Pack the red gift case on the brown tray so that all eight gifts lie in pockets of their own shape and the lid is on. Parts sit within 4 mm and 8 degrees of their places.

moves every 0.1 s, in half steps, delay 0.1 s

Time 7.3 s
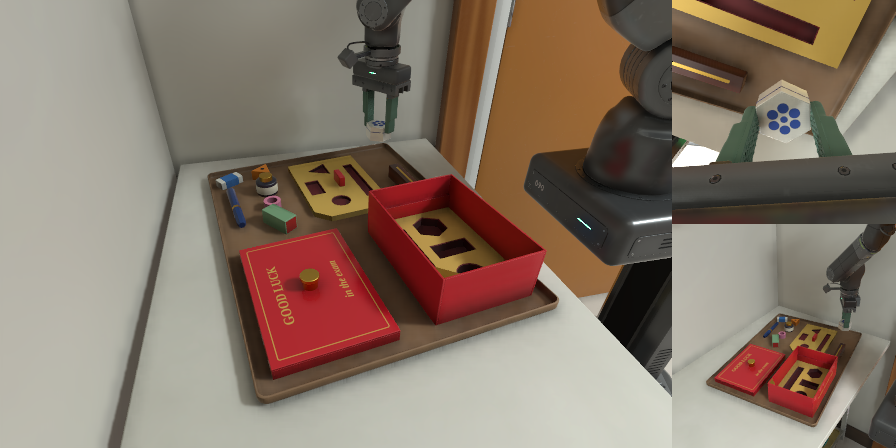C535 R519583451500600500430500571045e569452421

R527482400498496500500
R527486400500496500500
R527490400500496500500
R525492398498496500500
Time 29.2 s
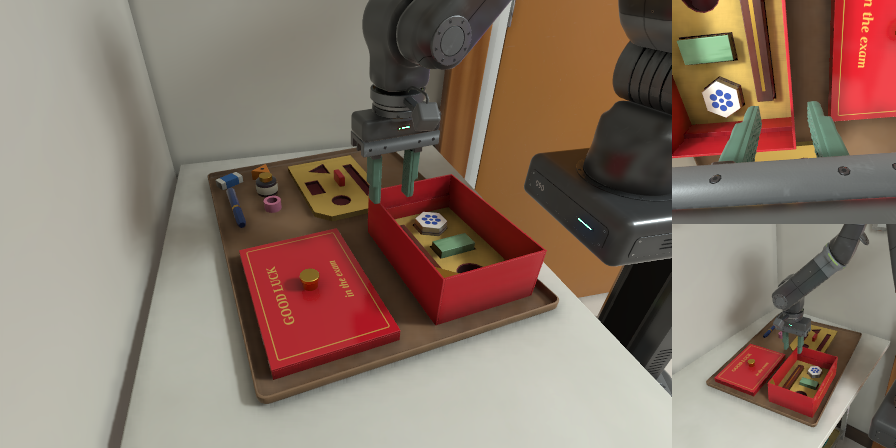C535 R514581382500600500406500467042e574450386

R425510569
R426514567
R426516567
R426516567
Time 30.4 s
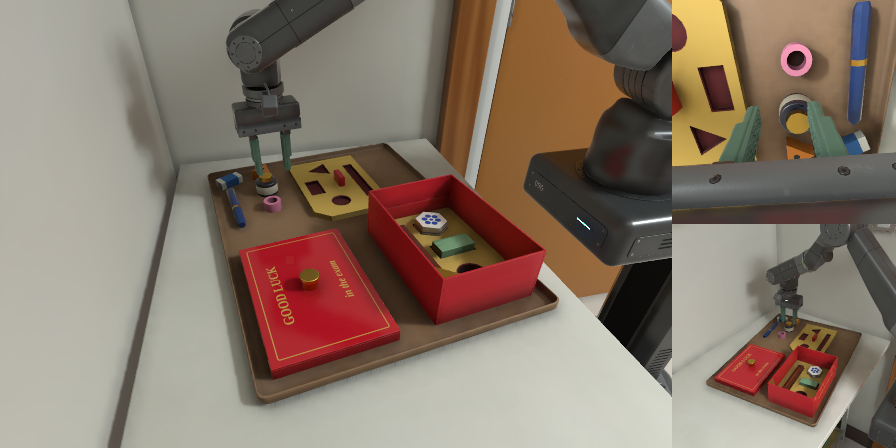C535 R465592426500600500406500467042e538477407

R481504515
hold
hold
R502498500
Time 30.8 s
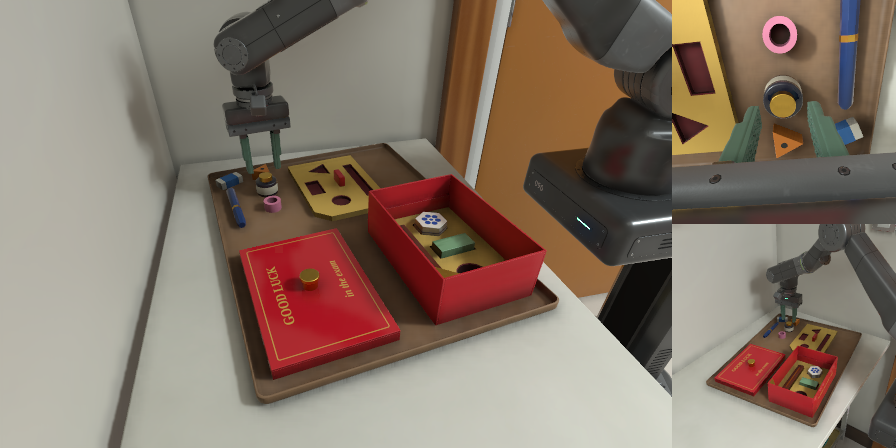C535 R461593429500600500406500467042e535482410

R502500500
R504510500
R504520500
R502524500
R502520500
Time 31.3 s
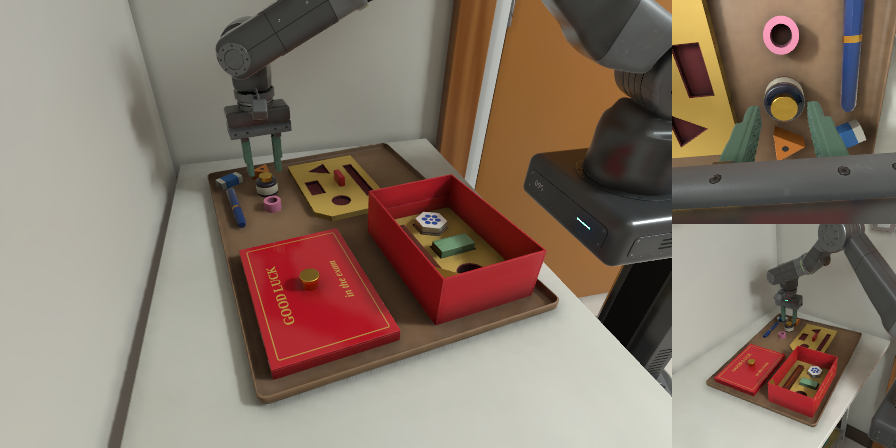C535 R461596429500600500406500467042e534483410

R502510500
hold
R502498498
R502498498500498500475
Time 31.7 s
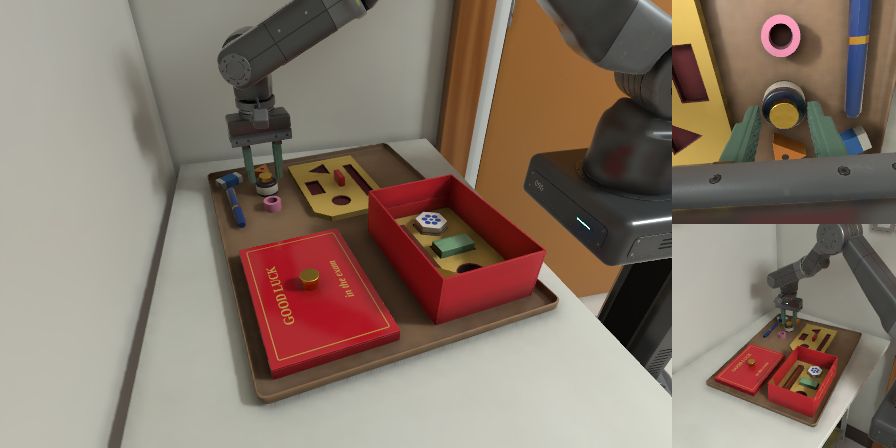C535 R461599429500600500406500467042e533484410

hold
hold
hold
hold
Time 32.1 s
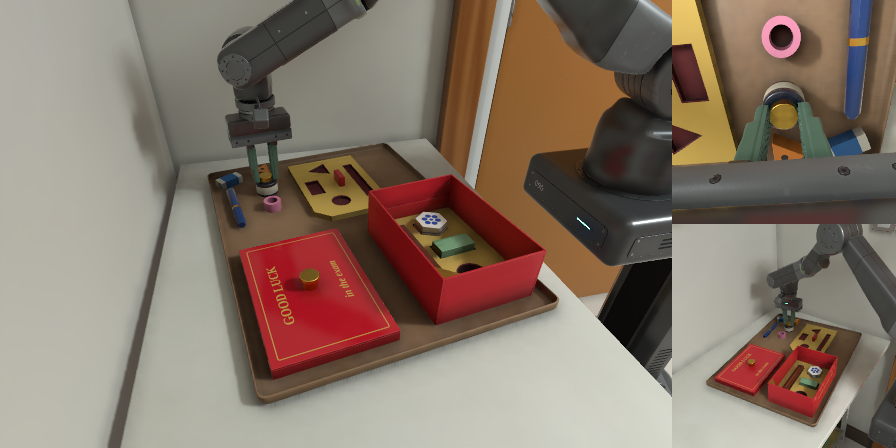C535 R461599429500600500406500466024e533484410

hold
R502498500500500500491
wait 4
R504498498
hold
hold
hold
R502474498
R508448495
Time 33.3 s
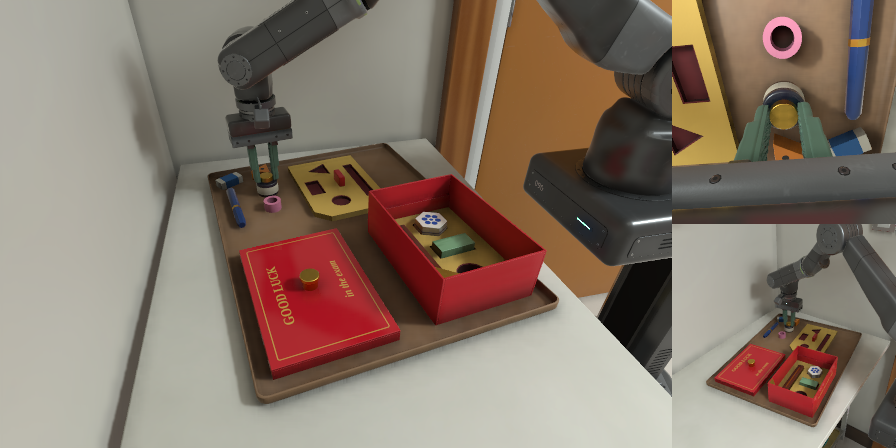C535 R461599429500600500406500466024e534483410

R525432482
R544430465
R563438448
R576454437
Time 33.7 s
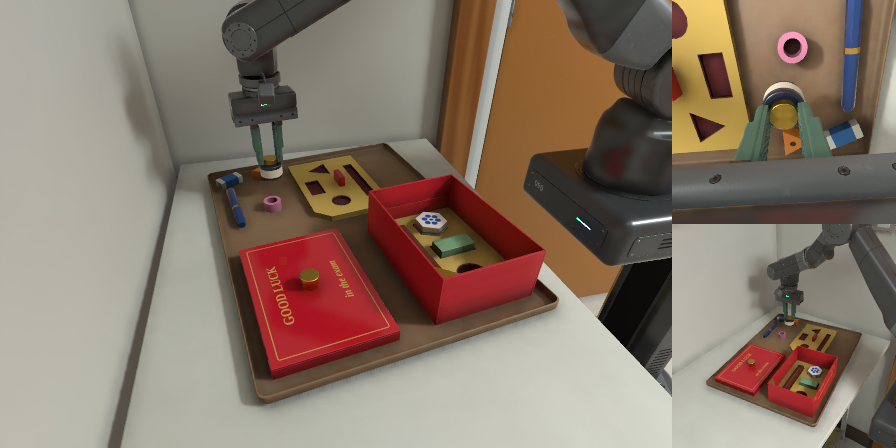C535 R468584424500600500406500466024e544470406

R582468432
R584474432
R586480432
R585484430
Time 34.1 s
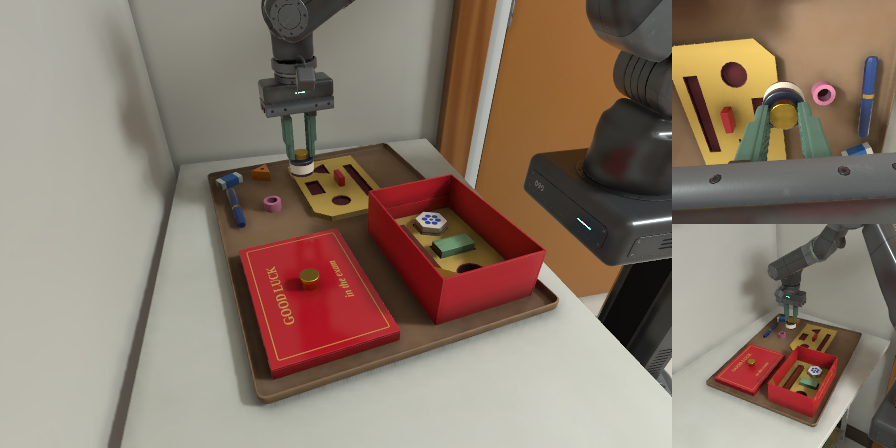C535 R483578411500600500406500466024e554461401

R585488430
R585490430
R586492432
R586494432
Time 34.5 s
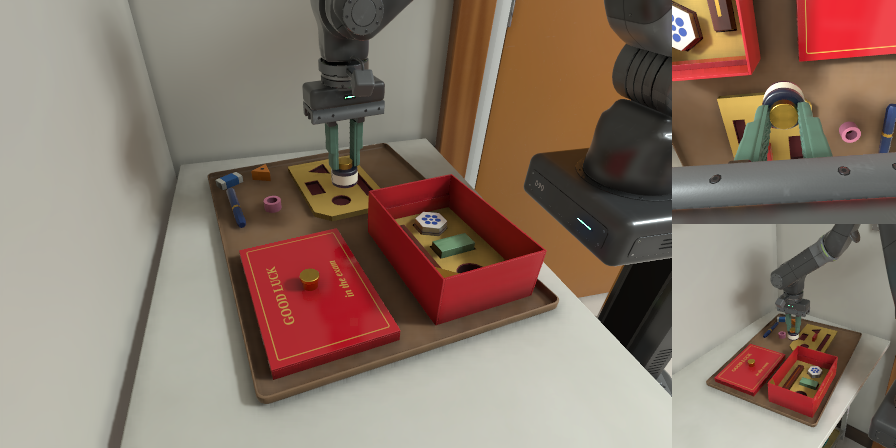C535 R504576394500600500406500466024e571450392

R585496430
R585498430
R585498430
R588498432
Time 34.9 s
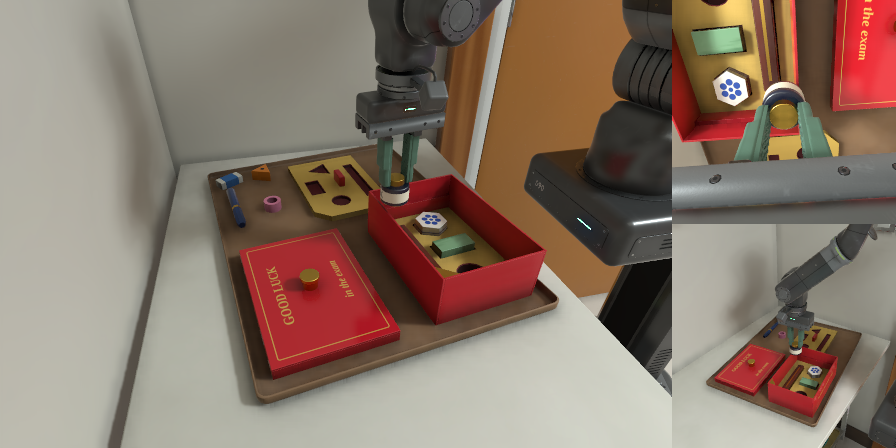C535 R520575380500600500406500466024e580446388

R586498432
R582498434
R566498445
R547498461
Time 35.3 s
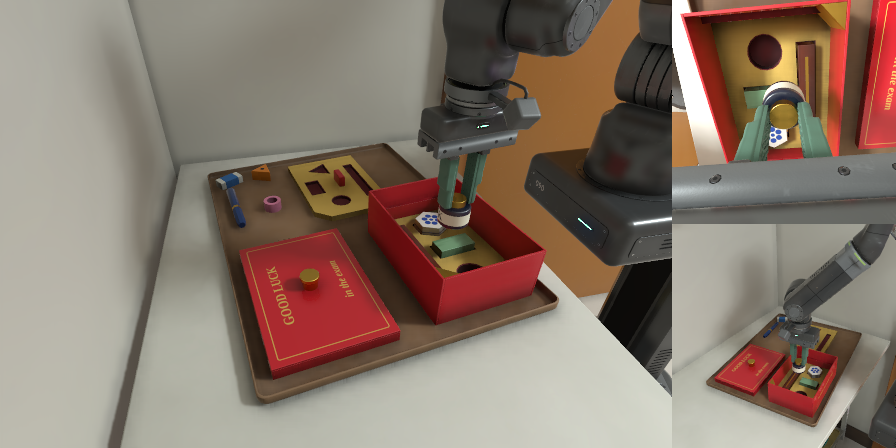C535 R539575365500600501406500466024e592443384

R525500480
hold
hold
hold
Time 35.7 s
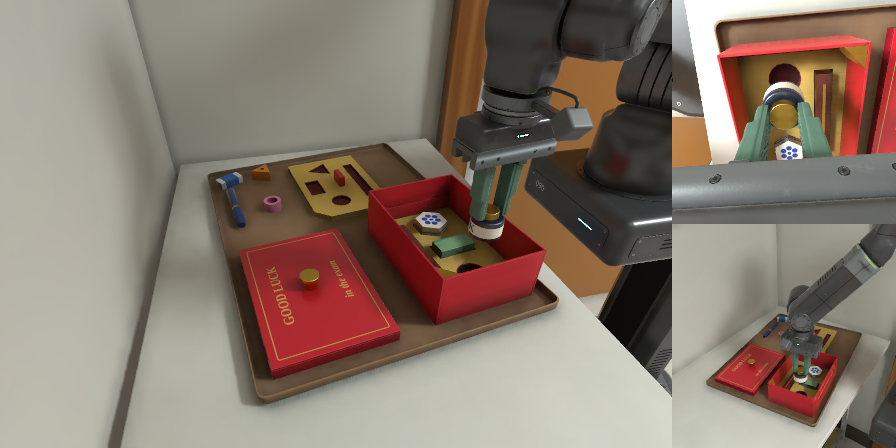C535 R545575360500600500406500466024e595442382

hold
hold
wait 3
R500522502
R500548502
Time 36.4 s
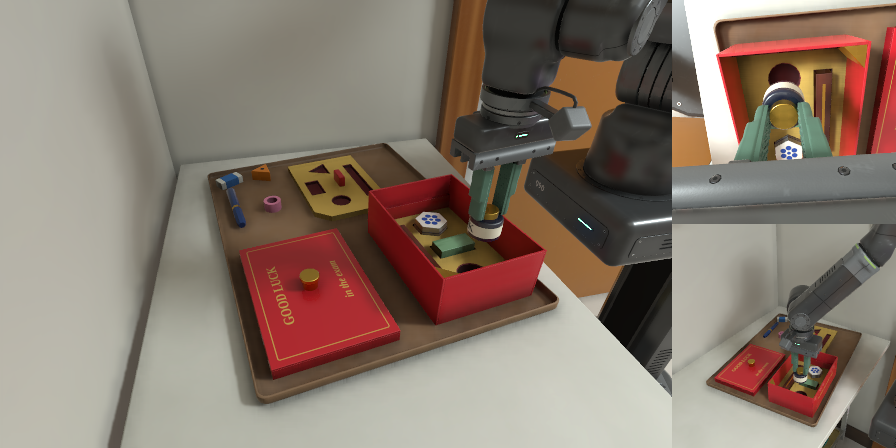C535 R545577360500600500406500466024e594443381

R500570502
R500576502
R500562502
R500540502
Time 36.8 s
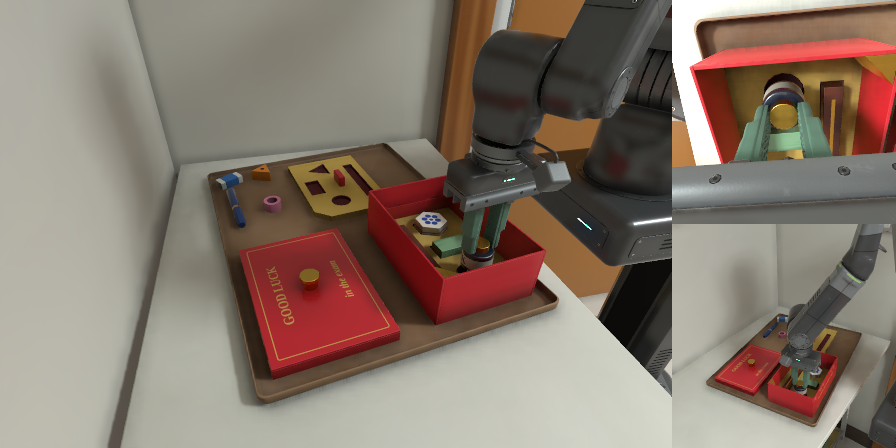C535 R545592360500600500406500466024e583450372

R502530502
R502526502500502500510
R502516500500502500507
hold
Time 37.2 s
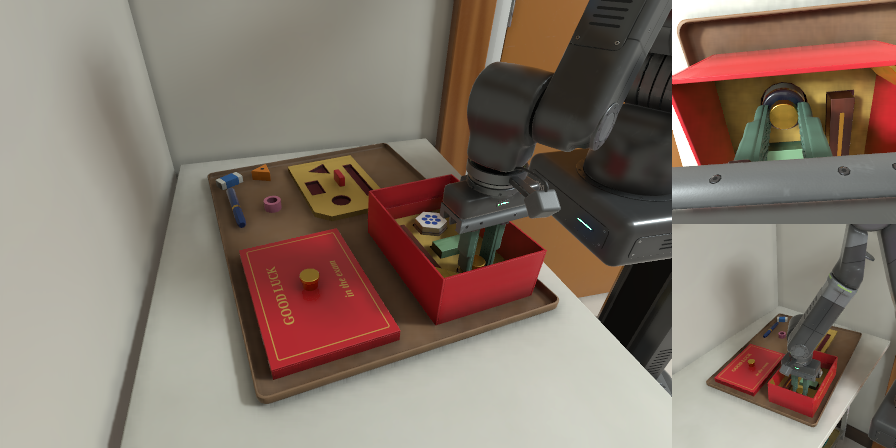C535 R545598360501600500406501467024e579453368

hold
hold
hold
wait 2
R500476502
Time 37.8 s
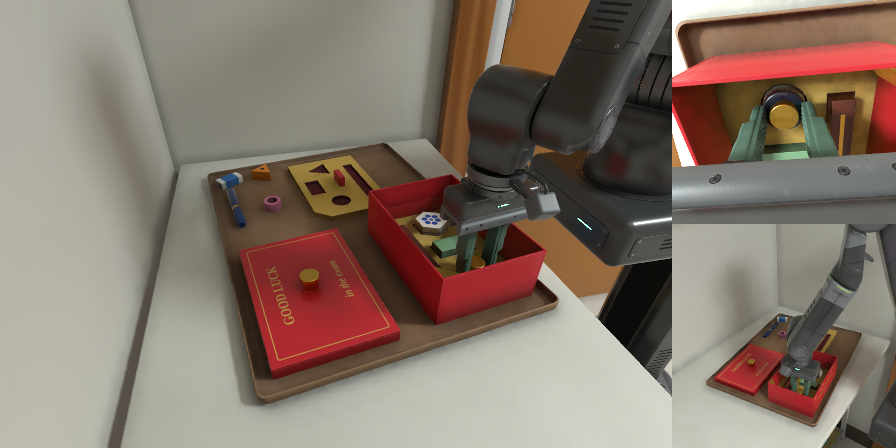C535 R545598360500600500406500467031e579453368

R500452502
R495446510
R488452523
R469464548
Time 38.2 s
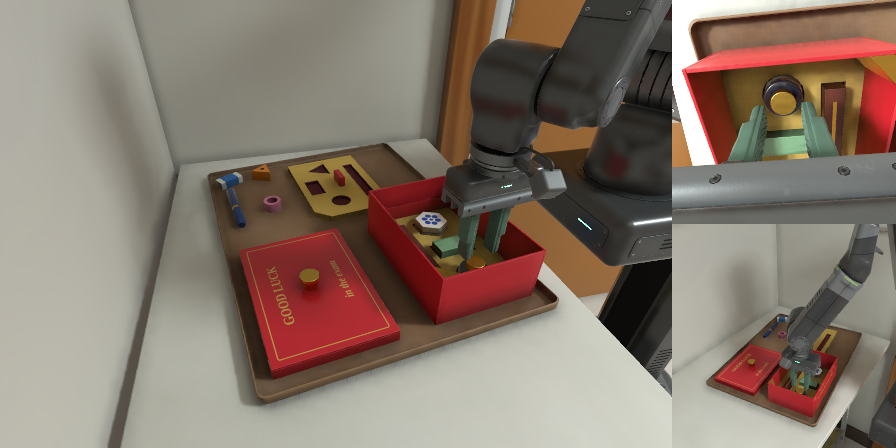C535 R544590361500600500406500467031e584449373

R453476573500500500496
R444486586
R442490588
R442494590
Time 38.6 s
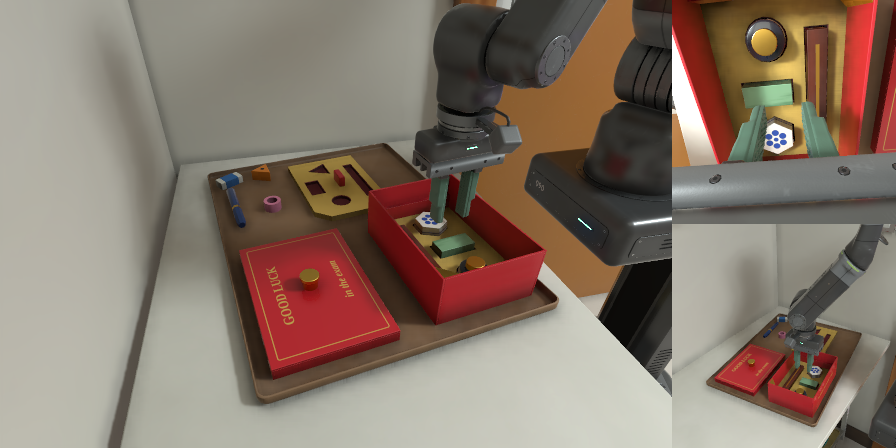C535 R534584377501600500406501467031e581447386

R442496590500498502500
R442498590
R442498590
R442498588
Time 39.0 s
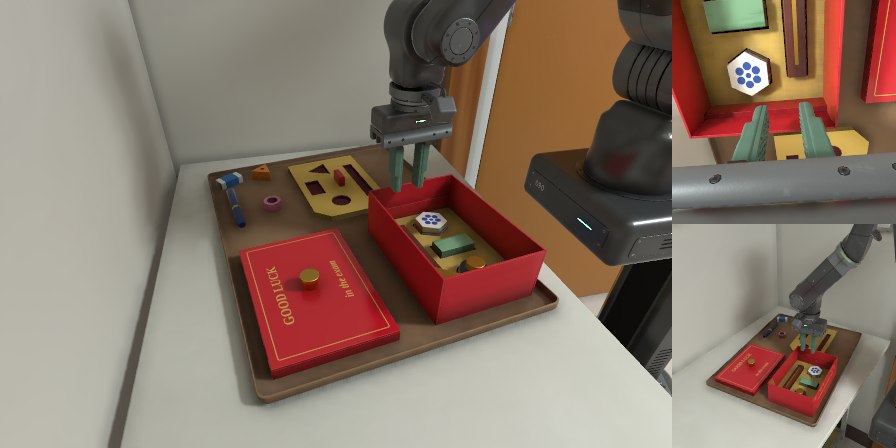C535 R521583396500600499406500466027e573449395

R442502588
R444506588
R444514588
R446526584
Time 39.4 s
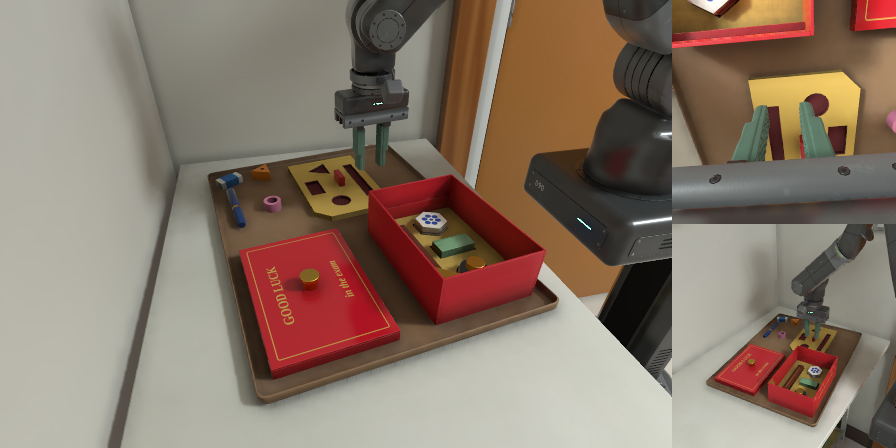C535 R509584413500600499406500466027e566453402

R451536575
R464538559
R477530540
R489516519
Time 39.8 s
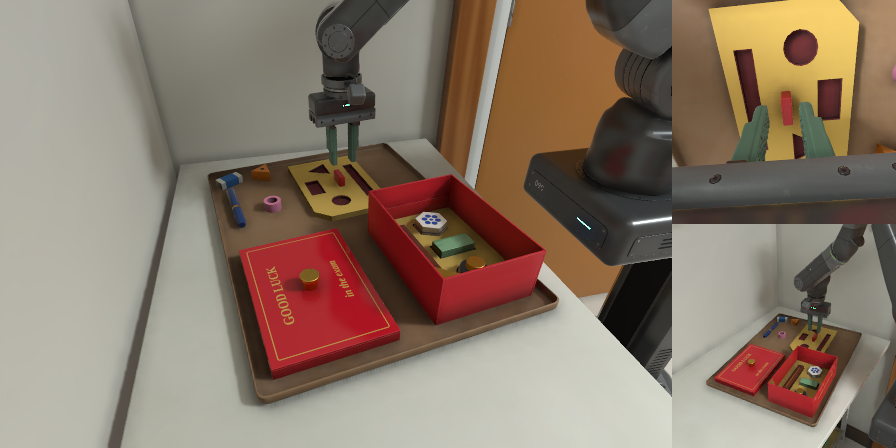C535 R499591430500600499406500466027e554461411

hold
hold
hold
hold
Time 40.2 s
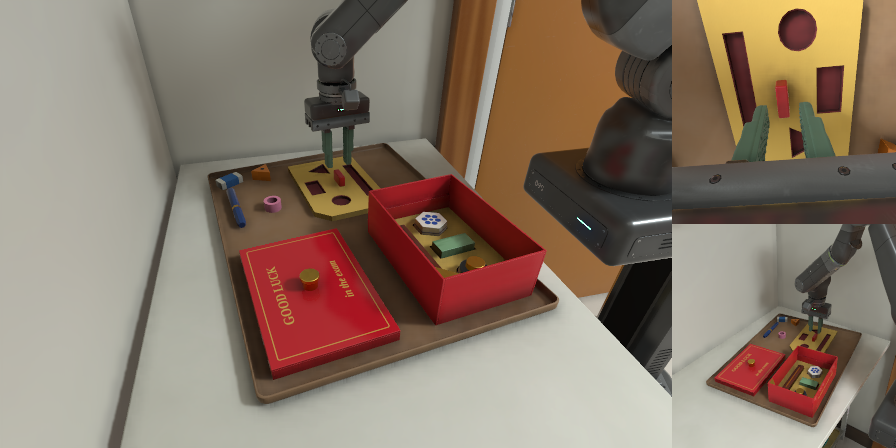C535 R497593432500600500406500466027e552463412

hold
R502498498
hold
R502498498
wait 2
R504520500
R504540500
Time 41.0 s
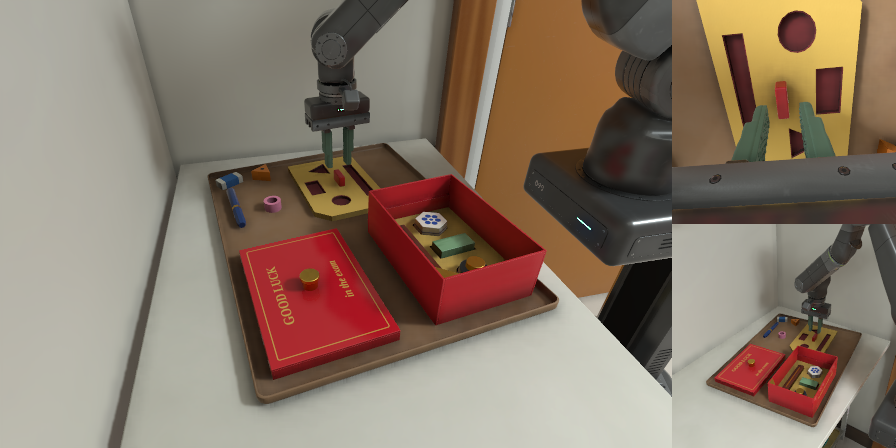C535 R497595432500600500406500466027e551463412

R502544500
R502536500
R504520500
hold
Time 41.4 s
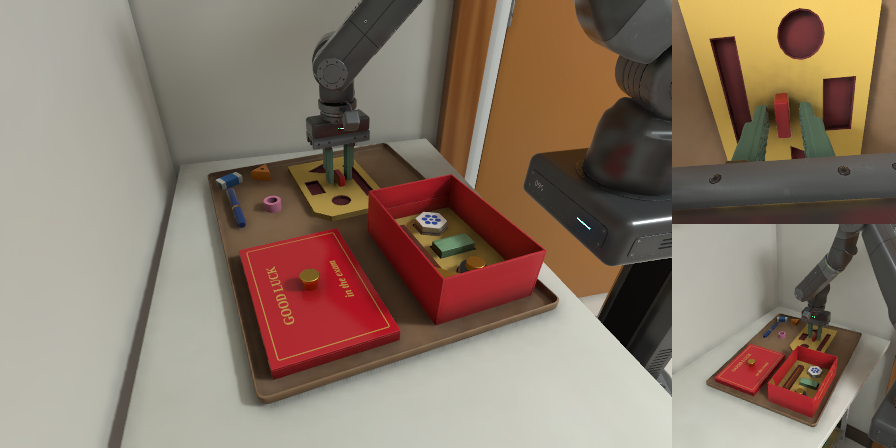C535 R497603432500600500406500466027e546468412

hold
R502498498500498500472
hold
R500498500
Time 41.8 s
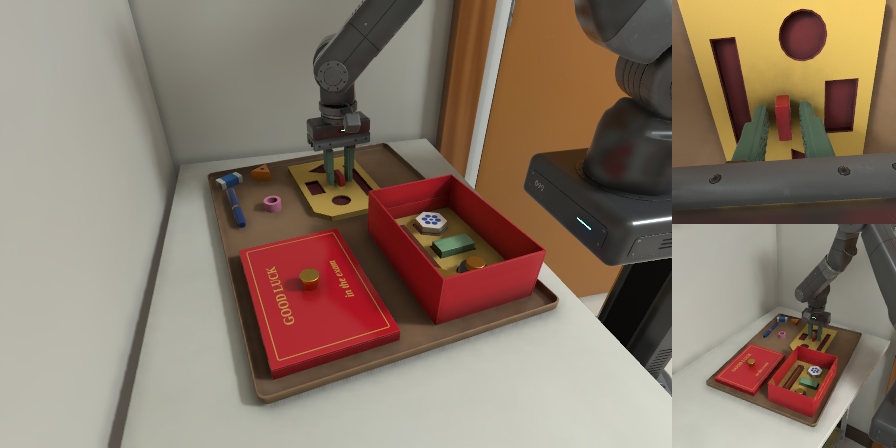C535 R497603432500600500406500465027e546468412

hold
R502498500
hold
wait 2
R502476498
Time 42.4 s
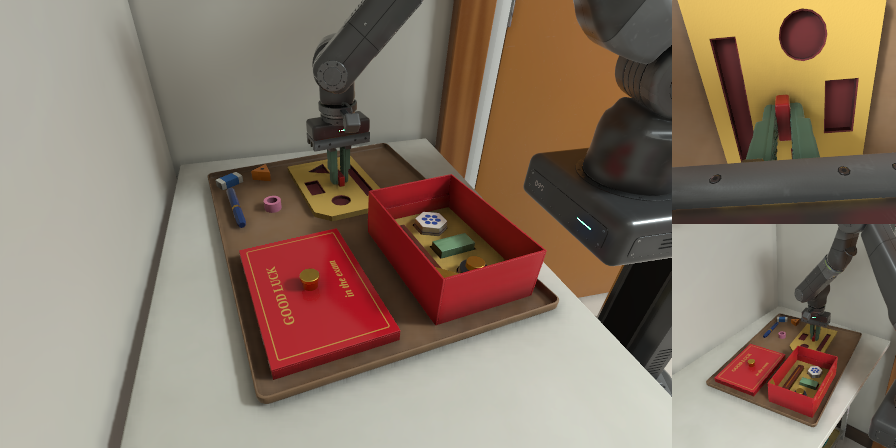C535 R497603432500600500406500465011e546468412

R502452498
R507428489
R517414479
R529416460
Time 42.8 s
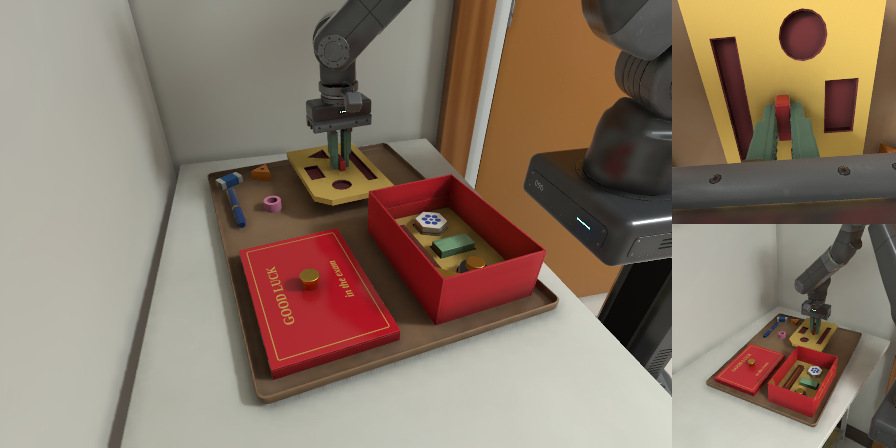C535 R498591430500600500406500465011e552462411

R540430443
R549450430
R555468424
R559482420
